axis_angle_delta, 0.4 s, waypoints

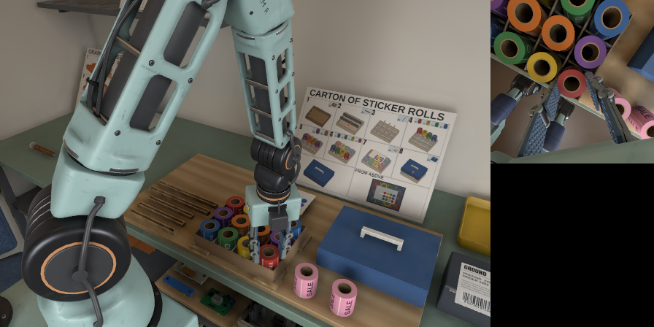R 378 -50 82, 10 10 -99, 73 -69 0, 47. Base. Camera -111 -341 664, 69 49 -53, 57 -82 -3

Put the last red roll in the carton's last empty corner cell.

position: 0.0 0.0 0.0; rotation: 0.43 -0.90 0.05 0.5; gripper: 5.7
base: 0.0 0.0 0.0
